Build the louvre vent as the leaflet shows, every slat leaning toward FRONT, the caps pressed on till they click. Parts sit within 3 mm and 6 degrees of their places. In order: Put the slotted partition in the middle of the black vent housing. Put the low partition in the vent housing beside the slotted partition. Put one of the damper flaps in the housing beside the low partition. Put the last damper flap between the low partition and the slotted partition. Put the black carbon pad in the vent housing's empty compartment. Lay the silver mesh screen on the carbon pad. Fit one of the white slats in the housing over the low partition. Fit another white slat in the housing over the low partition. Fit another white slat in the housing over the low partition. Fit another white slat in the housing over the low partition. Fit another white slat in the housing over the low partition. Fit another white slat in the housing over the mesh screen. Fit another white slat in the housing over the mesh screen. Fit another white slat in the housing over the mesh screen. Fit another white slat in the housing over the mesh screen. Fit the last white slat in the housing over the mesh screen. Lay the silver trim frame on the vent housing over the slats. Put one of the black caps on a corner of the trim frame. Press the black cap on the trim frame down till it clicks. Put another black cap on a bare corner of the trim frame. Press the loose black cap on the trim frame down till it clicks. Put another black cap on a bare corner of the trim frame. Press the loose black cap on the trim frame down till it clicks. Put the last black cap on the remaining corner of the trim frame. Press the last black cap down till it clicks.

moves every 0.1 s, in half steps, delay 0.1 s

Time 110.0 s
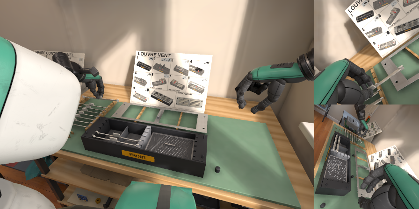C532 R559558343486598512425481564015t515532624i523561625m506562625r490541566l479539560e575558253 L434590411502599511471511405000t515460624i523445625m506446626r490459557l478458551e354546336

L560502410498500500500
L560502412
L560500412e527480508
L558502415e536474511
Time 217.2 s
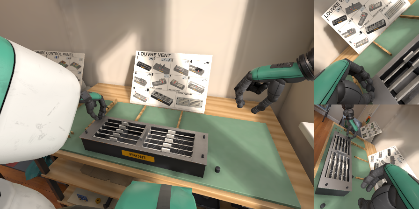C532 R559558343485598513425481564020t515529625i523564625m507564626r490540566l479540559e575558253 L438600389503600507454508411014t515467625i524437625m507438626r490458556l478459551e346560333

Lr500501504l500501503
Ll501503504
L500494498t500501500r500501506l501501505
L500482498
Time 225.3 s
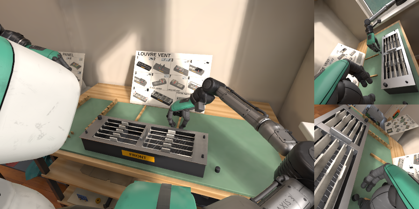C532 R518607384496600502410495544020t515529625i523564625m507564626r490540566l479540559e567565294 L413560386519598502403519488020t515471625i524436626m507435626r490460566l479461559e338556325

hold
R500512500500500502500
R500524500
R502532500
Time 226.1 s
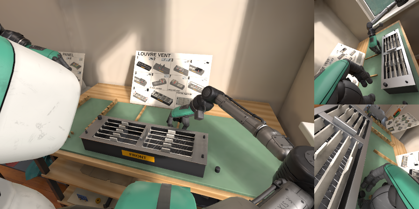C532 R518615384495600502411494544020t515529625i523564625m507564626r490540566l479540559e567568294 L413560386519598502403519488020t515471625i524436626m507435626r490460566l479461559e338556325

R500506500
hold
R500500498
hold
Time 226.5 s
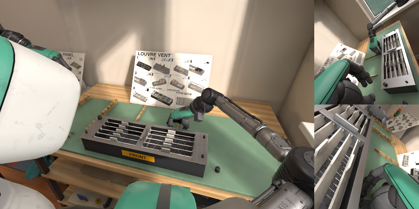C532 R518616384495600502411494544020t515529625i523564625m507564626r490540566l479540559e567568294 L413560386519598502403519488020t515471625i524436626m507435626r490460566l479461559e338556325

hold
Rt500504500i500497500m500496500
Rt500506500i500495500m500494500
Rt500506500i500495500m500494500
Rt500505500i500495500m500494500
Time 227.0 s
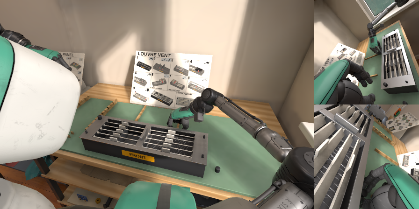C532 R518616384495600502411494544014t515533625i523561626m507561626r490540566l479540559e567569294 L413560386519598502403519488020t515471625i524436626m507435626r490460566l479461559e338556325

Rt500502499i500498499m499498499
Rt501507498i500497499m499497498
Rt501513496i499496498m499495497r500500497l500500498
Rt502516495i499494498m500493497
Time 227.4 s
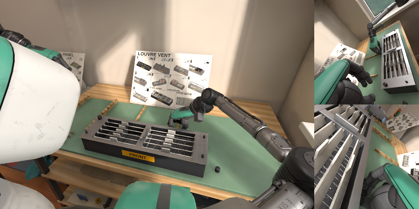C532 R518616384495600502411494544010t515534625i524559625m506558626r490540566l479540559e567568294 L413560386519598502403519488020t515471625i524436626m507435626r490460566l479461559e338556325

Rt501515495i499493498r500500497l501500497
R500498500m500492497r500500497
R500494500l501501498
R500484500i498492497r500500497l500500498
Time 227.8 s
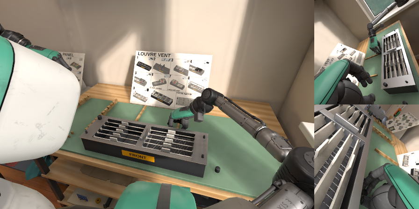C532 R518616384495600502411494544008t515536624i524559625m506558626r490540562l479540556e567568294 L413560386519598502403519488020t515471625i524436626m507435626r490460566l479461559e338556325

R500470500
R500452500500502500500r500501497l500500498
R500436498500504500500e502476502
R507420491498508500500i499493498r500501498l500501498e507468491
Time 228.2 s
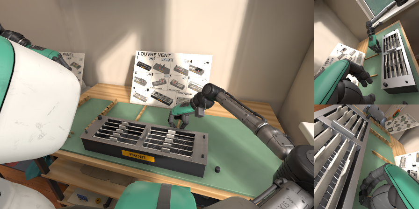C532 R518610384495600502411494545008t515536624i524558625m506558626r490540559l479540554e567567294 L413560386519598502403519488020t515471625i524436626m507435626r490460566l479461559e338556325

R515414482498510500500
R536430458500510500500
R555458437500512500500r500501499l500501499
R564482428500512500500
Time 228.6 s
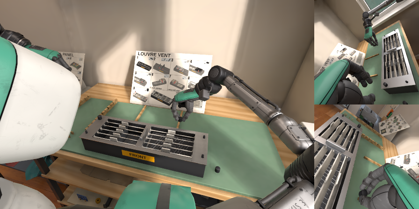C532 R522594380495600502414495550008t515536624i524558625m506558626r490541557l478541552e570561289 L413560386519598502403519488020t515471625i524436626m507435626r490460566l479461559e338556325

R562494428498510498500
R553500438498508498500r499501499l500500499
R543502451498506500500
R530508467
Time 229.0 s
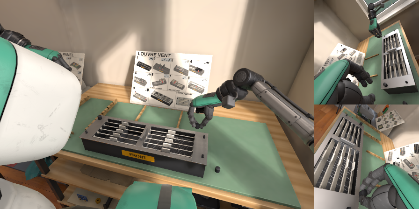C532 R535591365496600503418495557008t515536624i524558625m506558626r490542556l478542551e575561271 L413560385519598502403519488020t515471625i524436626m507435626r490460566l479461559e338556325

R517512479498502500500
R507510491
hold
hold
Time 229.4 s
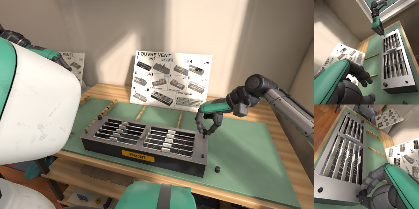C532 R540593360495600502419495559008t515536624i524558625m506558626r489542556l478542551e575561265 L413560386519598502403519488020t515471625i524436626m507435626r490460566l479461559e338556325

hold
R502504500502500502500
R502510502505500503500
R502512500505500503500
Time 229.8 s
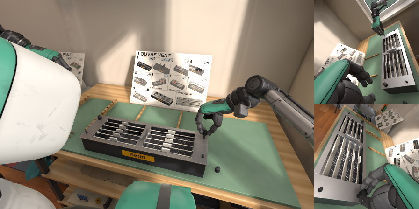C532 R540594360494600503420494559008t515536624i524558625m506558626r489542556l478542551e575561265 L413560386519598502403519488020t515471625i524436626m507435626r490460566l479461559e338556325

R500510500
R500510500
R500510500
R500510498
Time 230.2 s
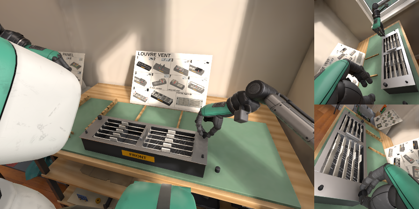C532 R540597360493600505420492559008t515536624i524558625m506558626r489542556l478542551e575562263 L413560386519598502403519488020t515471625i524436626m507435626r490460566l479461559e338556325

R500506498
R500502500
hold
hold
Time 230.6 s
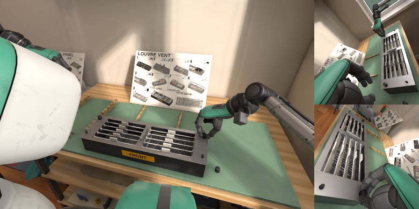C532 R540598360493600505420492559008t515536624i524558625m506558626r489542556l478542551e575562263 L413560386519598502403519488020t515471625i524436626m507435626r490460566l479461559e338556325

Rt501511497i498494498m500495498
Rt500504499i499498499m500498499
Rt500499500i500501500m500501500
Rt500499500m500501500
Rt500499500i500502500m500502500
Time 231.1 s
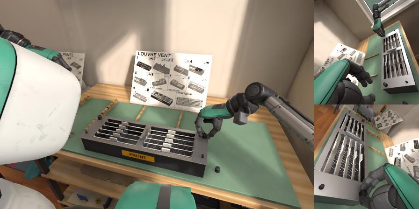C532 R540598360493600505420492559010t515534625i524559625m507559626r489542556l478542551e575562263 L413560386519598502403519488020t515471625i524436626m507435626r490460566l479461559e338556325

Rt500498500i500503500m500502500
Rt500495500i500506500m500506500r500499502l500499501
Ri500504500r501497503
Rt500498500m500503500r500499506l501498505
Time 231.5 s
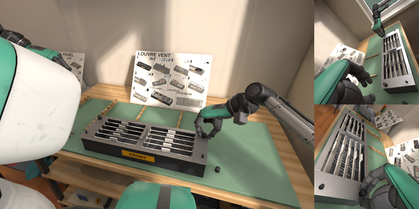C532 R540598360493600505420492559016t515532625i524563626m507562626r490542556l478541551e575562263 L413560386519598502403519488020t515471625i524436626m507435626r490460566l479461559e338556325

Rr500499504l501499504
R500498500r500500503
R500488500i499499500r500500502l501499503
R500478500r500500502
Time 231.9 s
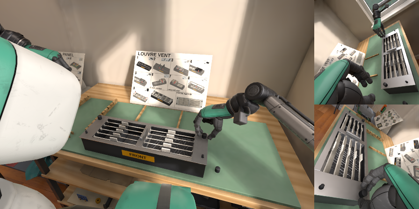C532 R540598360493600505420492559021t515529625i524565626m507565626r490540562l478540555e575562263 L413560386519598502403519488020t515471625i524436626m507435626r490460566l479461559e338556325

R498474500497500496500r500500502l501499503
R494478503495500495500r500500502
R484488513495500497500r500500502
R475498520l500501501
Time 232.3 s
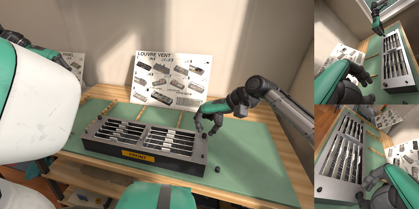C532 R539593360495600503419495559020t515529625i523564626m507565626r490540564l479538559e575561265 L413560386519598502403519488020t515471625i524436626m507435626r490460566l479461559e338556325

R480506515r500500501
R493512505
R500518498
R502520498
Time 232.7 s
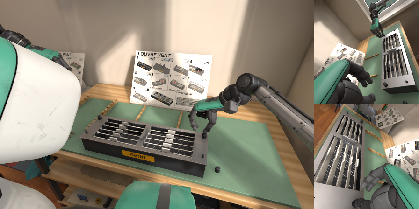C532 R536594363496600502419496559020t515529625i523564626m507565626r490540566l479539560e575562269 L413560386519598502403519488020t515471625i524436626m507435626r490460566l479461559e338556325

R500520500
R500516502t500498500m500499499
R500500502
R504486499
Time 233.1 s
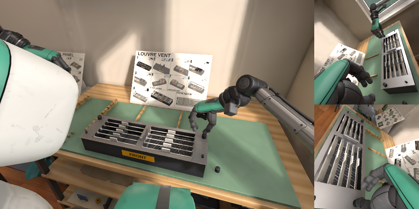C532 R536595363496600502419496559019t515530624i523564626m507565626r490540566l479539560e575562269 L413560385519598502403519488020t515471625i524436626m507435626r490460566l479461559e338556325

R515484490
R523492480
R518510483
R509524493
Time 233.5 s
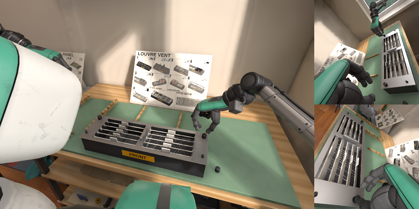C532 R538593361496600502419496559020t515529624i523564626m507564625r490540566l479539560e575562267 L413560386519598502403519488020t515471625i524436626m507435626r490460566l479461559e338556325

R502526500
R500520500
R500512500
hold
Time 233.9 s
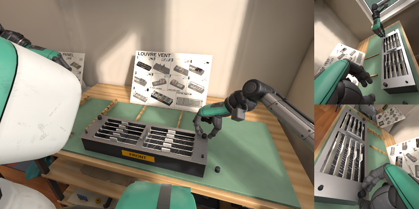C532 R540598360496600502419495559020t515529624i523564626m507564625r490540566l479539560e575562265 L413560386519598502403519488020t515471625i524436626m507435626r490460566l479461559e338556325

hold
hold
Rt500503500i500497500m500498500
Rt500505500i500495500m500496500
Rt500505500i500495500m500496500
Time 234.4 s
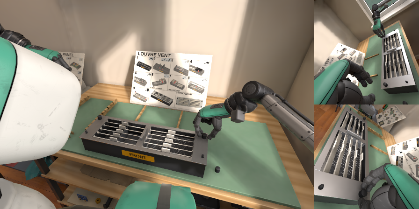C532 R540598360496600502419495559018t515530624i523562626m507563625r490540566l479539560e575562265 L413560386519598502403519488020t515471625i524436626m507435626r490460566l479461559e338556325

Rt500505500i500494500m500495500
Rt500499500i500499500m500495500
Rm500495500
Rt500503499i500496499m499500500
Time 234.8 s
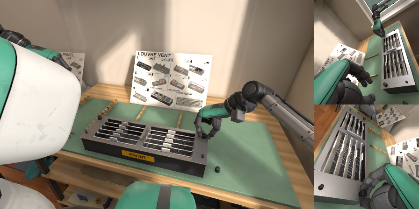C532 R539598360496600502419495559011t515532625i524559626m507558625r490540566l479539560e575562265 L413560386519598502403519488020t515471625i524436626m507435626r490460566l479461559e338556325

Rt501509498i499494498m499498498r500500499l500500499
Rt501511497i499493498m500497498r500500497l500500497
Rt501511497i499493498m500496498l501500497
Rr500500497
R500496500r500500497l501501498
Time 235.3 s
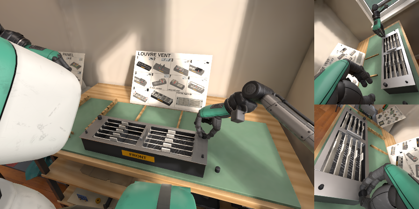C532 R540598360496600502419495559008t515534624i524558626m506557625r490540563l479539557e575562265 L413560386519598502403519488020t515471625i524436626m507435626r490460566l479461559e338556325

R500494500l500500498
R500492500i498493497r500500497l500500498
R500490498t501511497i498492497l500500498
Rt501513496i498491497r500501497l500501498
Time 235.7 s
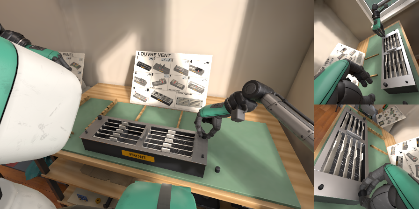C532 R540598360496600502419496559008t515534624i524558626m506557625r490540560l479540554e575562265 L413560386519598502403519488020t515471625i524436626m507435626r490460566l479461559e338556325

Rt501514496m500496498l500501498
Rt501514495i498490497m500495498r500501498l500501498
Rr500501498
Rt501511496i498492497m500496498r500501499
Rt500504499i499498499m500499499r500500501
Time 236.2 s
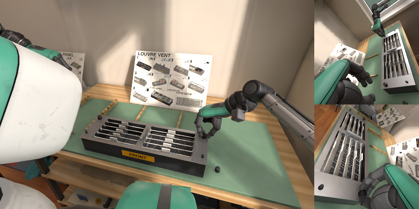C532 R540598360496600502419495559008t515535624i525558626m506557625r490541557l478541551e575562265 L413560386519598502403519488020t515471625i524436626m507435626r490460566l479461559e338556325

Rt500499500i500501500m500501500l500500501
Rt500499500i500502500m500502500
Rt500498500i500502500m500502500
Rt500498500i500502500m500503500
Rt500495500i500506500m500505500r500499501l500499501
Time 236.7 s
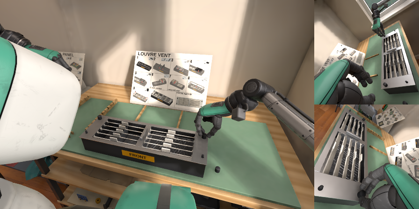C532 R540597360496600502419495559012t515533625i525560626m506559625r490541558l478541552e575562265 L413560386519598502403519488020t515471625i524436626m507435626r490460566l479461559e338556325

Rt500497500i499505499r500500503
R500500500i499503499r500500504l501498503
Rr500500503l501499505
R500496500i500499500m500501500 L500502498
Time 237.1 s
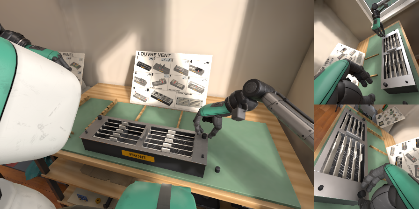C532 R540597360496600502419495559020t514529625i524565625m506563625r490541561l478540554e575562265 L413560386519598502403519488020t515471625i524436626m507435626r490460566l479461559e338556325

R500484500r500500502 L504516497500496502500
R502468498l500500502 L508532497499490504500
R512452488502502502500r500500502 L509550495497482507500
R525438476505504503500r500500502 L511566494497478507500
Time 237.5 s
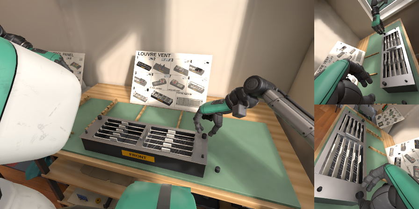C532 R540593360496600502419495559021t514529625i524564625m506564625r490541563l479539558e575562265 L414563385518598502403518484020t515471625i524436626m507435626r490460566l479461559e337557324

R539422464505504507500 L515580494497474508500e480510475
R548414456507504509500r500500502 L519588491497470508500
R550414454507506509500 L519592491497468508500
R546422457505506507500 L517596491497470508500
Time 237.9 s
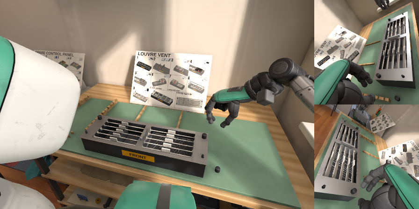C532 R547578354491599507422489561021t514529625i524564625m506564625r491540565l479539559e575559258 L417580384511599503407511466020t515471625i524436626m507435626r490460566l479461559e333560319

R541430464505504507500 L514590496497472508500
R534440471505502505500 L508582499497476508500
R527452476503502504500 L504570499
R520466483500502502500 L500558500502496502500
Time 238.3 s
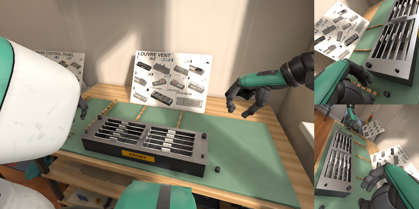C532 R556562346486598512424482563020t514529625i524564625m506564625r491540566l479539559e575558253 L419599382504600502415505447020t515471625i524436626m507435626r490460566l479461559e332563317

R511482490 L500546500
L500534500
L500518500500500500500
hold
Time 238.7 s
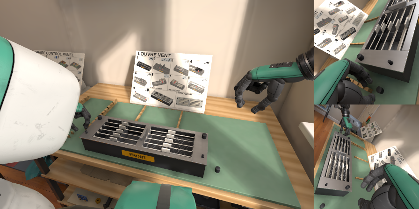C532 R559558343485598513425481563021t514529625i524564625m506564625r491540566l479539559e575558253 L420609382504600503416505446020t515471625i524436626m507435626r490460566l479461559e332566317

hold
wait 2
L503508495
L507516493
L507524493498500502500
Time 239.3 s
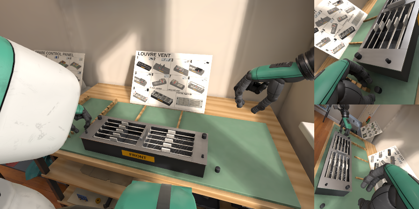C532 R559558343485598512425481563021t514529625i524564625m506564625r491540566l479539559e575558253 L420611382504600503416505446020t515471625i524436626m507435626r490460566l479461559e332566316

L506528497
L504526499
L504520499
L502514498
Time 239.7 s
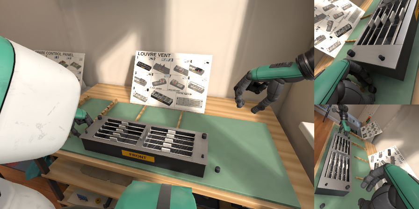C532 R559558343485598512425481563021t514529625i524564625m506564625r491540566l479539559e575558253 L421617381503600502416503446020t515471625i524436626m507435626r490460566l479461559e332568317

hold
hold
L500500500
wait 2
Lt500497500i500505500m500504500
Lt500494500i500507500m500506500
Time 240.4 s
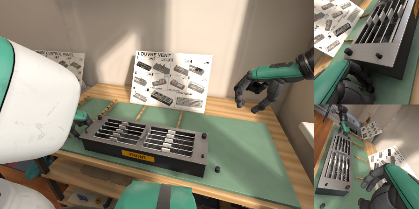C532 R559558343485598512425481563021t514529625i524564625m506564625r491540566l479539559e575558253 L421618381503600502416503446020t515471625i524436626m507435626r490460566l479461559e332568317

Li500507500m500506500
Lt500495500i500507500m500506500
Lt500500499i500502499
Lt501493498i499504498m499503498
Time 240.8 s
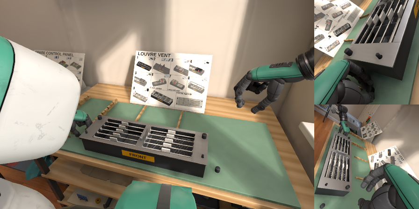C532 R559558343485598512425481563021t514529625i524564625m506564625r491540566l479539559e575558253 L421618381503600502416504446010t515467625i524442627m507441626r490460566l479461559e332568317

Lt501487496i499506497m499504497r500500497l500500498
Lt502482494i498507497m499505496
Lt502484495m500506497r500500497l501500497
L500498500t502488496i498507498r500500497
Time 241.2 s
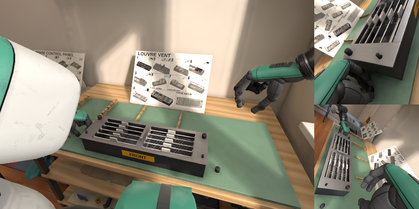C532 R559558343485598512425481563021t514529625i524564625m506564625r491540566l479539559e575558253 L421618381503600502416503446008t514466624i524443626m506442625r490460564l479461558e332568317

L500494500t502491497i499507498m500505498l501500498
L498486500r500500497l500500498
L496476501r500500497l500500498
L494462501t501490497l500500498
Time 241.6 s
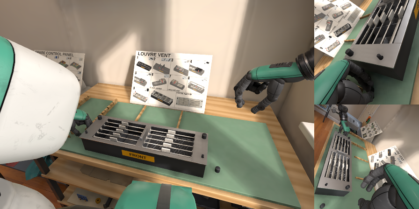C532 R559558343485598512425481563021t514529625i524564625m506564625r491540566l479539559e575558253 L421617381503600502416504446008t515466624i524444626m506442625r491460561l479461555e332568317

L492452501r499499498l500499498
L494448501
L500444498
L505432493r500499499l500499499
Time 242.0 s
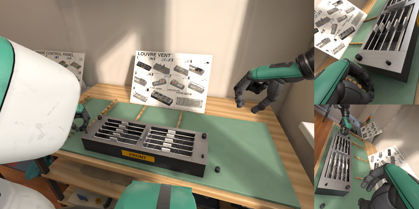C532 R559558343485598512425481563021t514529625i524564625m506564625r491540566l479539559e575558253 L420608381503600502416504446008t515466624i524444626m506443625r490460558l479460553e332566317

L510424486
L528440468500500498500e503480506
L543466451r500499499l500499499
L547488447
